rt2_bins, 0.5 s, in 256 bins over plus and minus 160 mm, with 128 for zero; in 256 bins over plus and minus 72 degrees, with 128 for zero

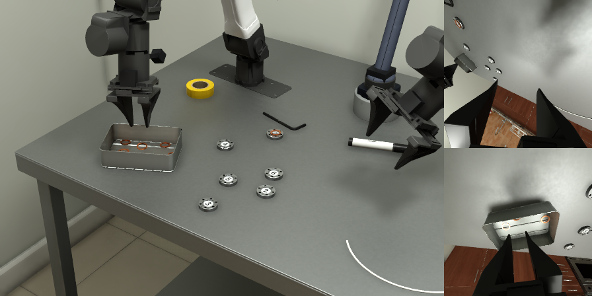R 431 -274 63, 23 15 -96, -55 84 0, 28. L 262 162 98, 45 -46 -77, 21 89 -40, 75. Camera 1264 657 771, -64 -56 -53, -65 76 0

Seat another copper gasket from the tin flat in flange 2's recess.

0 126 127 94 128 128 127 161 128 128 128 128 128 128 0
